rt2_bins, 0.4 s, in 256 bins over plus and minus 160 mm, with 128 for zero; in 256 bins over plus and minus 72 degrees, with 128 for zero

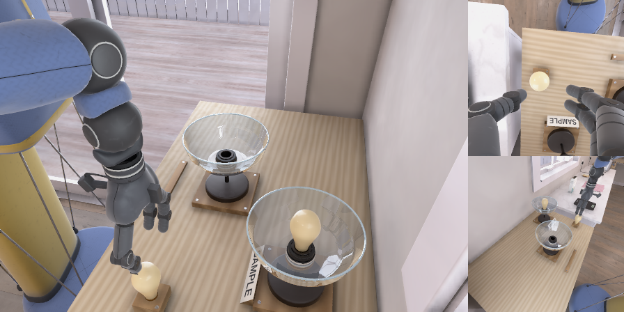R 545 -459 184, -1 1 -100, 15 99 1, 72, tips 0 -47 177, 15 47 178, -15 47 178. Base. Camera 743 -851 713, -6 78 -63, 100 7 -1

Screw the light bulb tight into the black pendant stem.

0 124 118 117 128 128 133 134 128 128 128 128 128 128 128 128 128 128 128 128
